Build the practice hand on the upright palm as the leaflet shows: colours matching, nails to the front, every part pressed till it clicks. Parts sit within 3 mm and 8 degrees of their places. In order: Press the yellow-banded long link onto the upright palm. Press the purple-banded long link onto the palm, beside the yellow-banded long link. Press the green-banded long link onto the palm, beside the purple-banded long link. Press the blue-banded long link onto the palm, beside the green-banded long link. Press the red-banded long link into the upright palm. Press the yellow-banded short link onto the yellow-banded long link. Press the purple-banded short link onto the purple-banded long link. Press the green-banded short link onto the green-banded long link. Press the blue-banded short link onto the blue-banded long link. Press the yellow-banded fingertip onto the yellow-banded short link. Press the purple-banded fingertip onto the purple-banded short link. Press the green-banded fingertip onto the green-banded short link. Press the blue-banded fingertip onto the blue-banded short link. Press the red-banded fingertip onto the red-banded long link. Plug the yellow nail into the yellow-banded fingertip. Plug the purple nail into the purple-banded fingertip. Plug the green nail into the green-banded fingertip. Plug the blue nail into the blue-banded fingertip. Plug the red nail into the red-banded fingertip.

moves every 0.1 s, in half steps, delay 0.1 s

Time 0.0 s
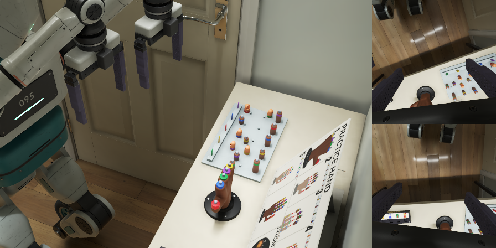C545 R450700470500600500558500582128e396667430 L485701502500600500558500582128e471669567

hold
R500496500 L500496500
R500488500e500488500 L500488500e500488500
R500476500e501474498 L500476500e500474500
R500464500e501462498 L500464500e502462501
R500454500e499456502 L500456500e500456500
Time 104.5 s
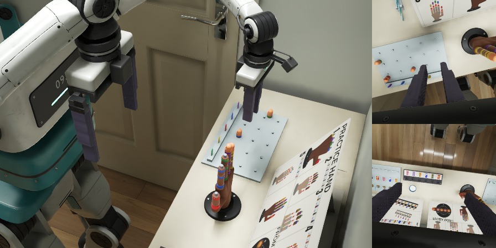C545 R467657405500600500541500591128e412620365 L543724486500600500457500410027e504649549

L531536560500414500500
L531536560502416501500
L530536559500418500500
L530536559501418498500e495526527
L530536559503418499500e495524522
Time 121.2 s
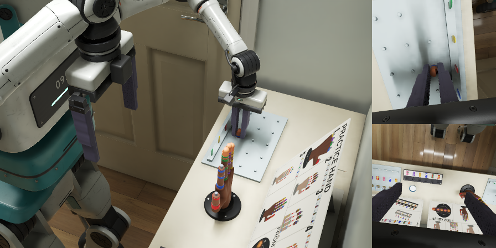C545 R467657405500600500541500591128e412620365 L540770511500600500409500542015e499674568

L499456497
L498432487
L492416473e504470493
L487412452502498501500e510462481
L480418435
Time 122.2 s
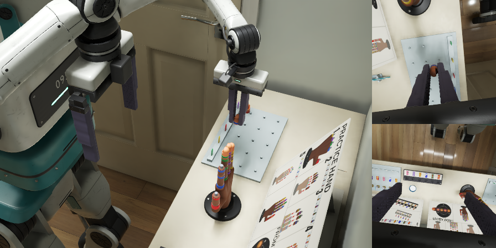C545 R467657405500600500541500591128e412620365 L534734489500600500409500541015e504661558

L481422426
L479422425
L478428422500498500500
L477444413
L474466404
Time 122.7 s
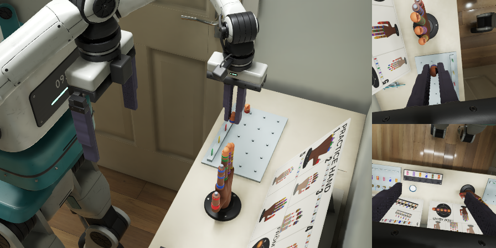C545 R467657405500600500541500591128e412620365 L529713469500600500408500540015e507649540

L474486400
L474502404e498492415
L479508425e495494434
L486506449
L494502474
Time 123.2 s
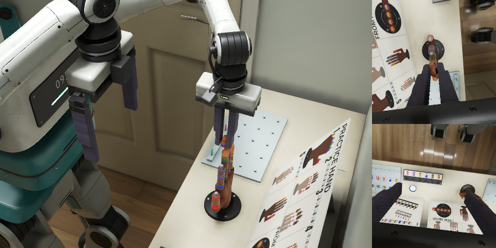C545 R467657405500600500541500591128e412620365 L522709444500600501408499540015e507646517

hold
hold
hold
L500520500
L500542500500498500500
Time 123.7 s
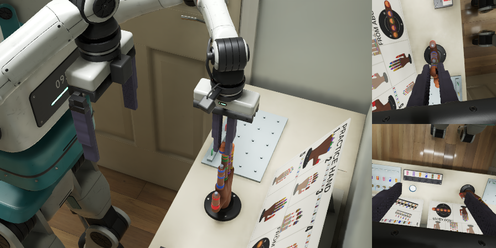C545 R467657405500600500541500591128e412620365 L521709441500600500408500540015e507646514

L502550501
L502546501
L500532500
L498520499
L500514500
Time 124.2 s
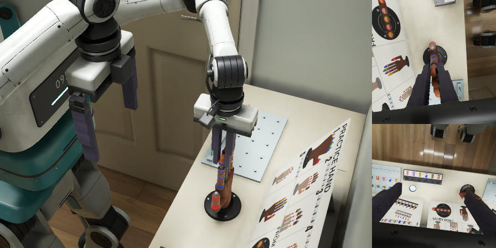C545 R468657405500600500541500591128e412620365 L521720441500600500408500539015e509651515

L500512500
L500512500
L500512500
hold
hold
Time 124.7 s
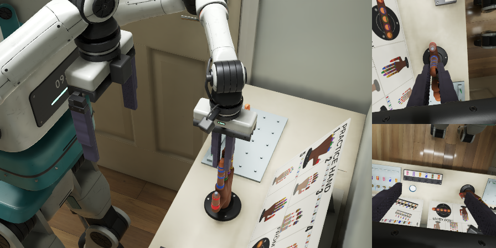C545 R467657405500600500541500591128e412620365 L521723441500600500408500539015e509652515

hold
L500504500
L500498500
L500496500
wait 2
L500498500500500500515
L500500500500500500512
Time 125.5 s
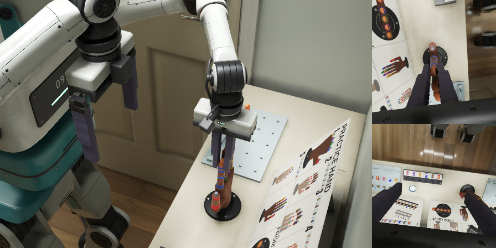C545 R468657405500600500541500591128e412620365 L521723441500600500408500539015e509652515

hold
hold
hold
hold
hold
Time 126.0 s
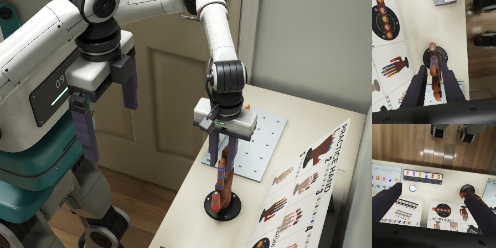C545 R467657405500600500541500591128e412620365 L521723441500600500408500539027e509652515

hold
L500478500
L500452500
L502438505500494500500
L504438514500486500500
L511456535500474500500e492472532
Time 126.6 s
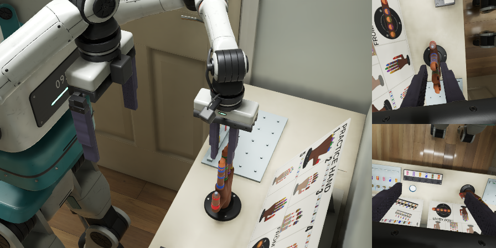C545 R467657405500600500541500591128e412620365 L521714441500600500407500538027e508648515

L518480560500462500500
L524496583500454500500
L528504597500448500500
L530518600502442501500
L529530597502440501500
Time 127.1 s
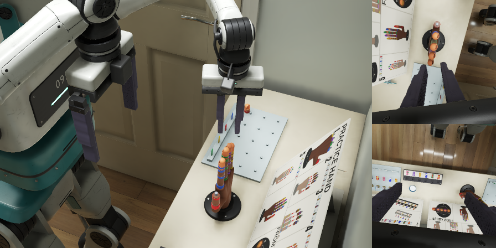C545 R467657405500600500541500591128e412620365 L526709459500600499400500502027e507645532

L527544594502436501500
L525550593500434500500e484522576
L526554591500432500500e480520571
L527554589502430501500
L525554588502428501500
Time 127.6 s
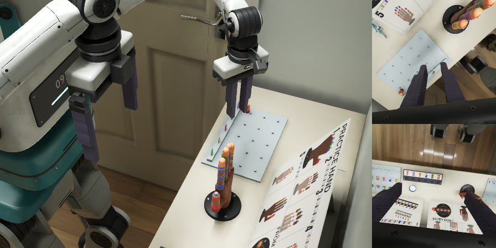C545 R467657405500600500541500591128e412620365 L534720485500600499417500444027e503651554

L524554590500428500500
L526554591500430500500
L527554589503432499500
L527554589503434499500
L525554588500438500500
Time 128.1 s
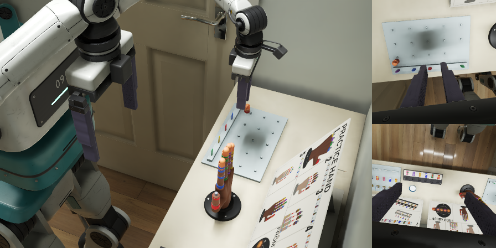C545 R467657405500600500541500591128e412620365 L541735509500600500471500404027e496660569

L525554588500442500500e474524536
L526556587501444498500e479518527
L524560579501450498500e483530523
L519564567500456500500
L511558542500466500500
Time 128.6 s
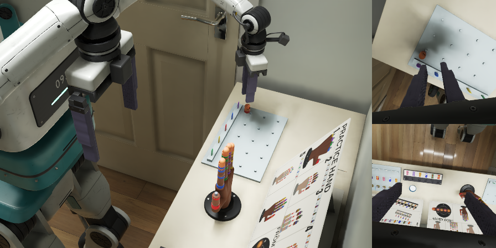C545 R467657405500600500541500591128e412620365 L547751533500600499525500403027e490667578

L507544517501478498500
L503524504503488499500
hold
hold
hold
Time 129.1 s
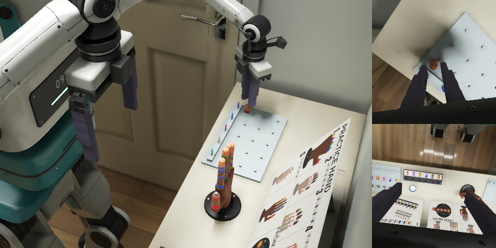C545 R467657405500600500541500591128e412620365 L549761539500600500543500410027e490670578

L499514502
L499530502498502499500
L500534500
L500528500
L500518500
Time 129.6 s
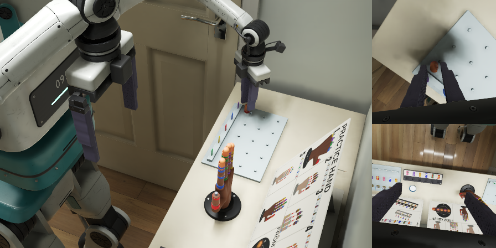C545 R468657405500600500541500591128e412620365 L549766539500600500542500409027e491671578

L500510500
L500504500
hold
L500500500500500500473
hold
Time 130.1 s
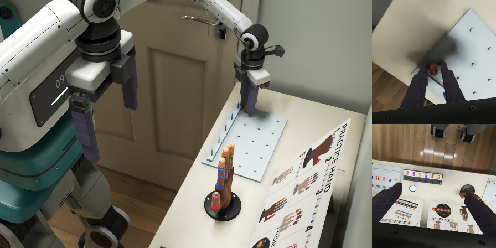C545 R467657405500600500541500591128e412620365 L549768539500600500542500409027e491672577

hold
hold
hold
hold
L500482500
L499460497500502500500
